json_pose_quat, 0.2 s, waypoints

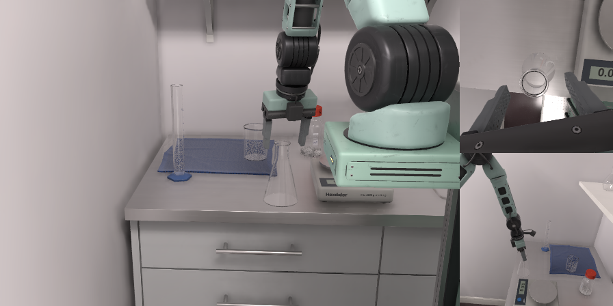R 359 -539 150, 8 -24 -97, -95 -30 0, 75. Camera 416 651 509, 5 -95 -31, -100 -6 0
{"arm": {"position": [0.359, -0.539, 0.150], "rotation": [0.074, 0.800, -0.587, 0.101], "gripper": 0.075}}

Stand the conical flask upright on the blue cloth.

{"arm": {"position": [0.361, -0.543, 0.133], "rotation": [0.074, 0.800, -0.587, 0.102]}}
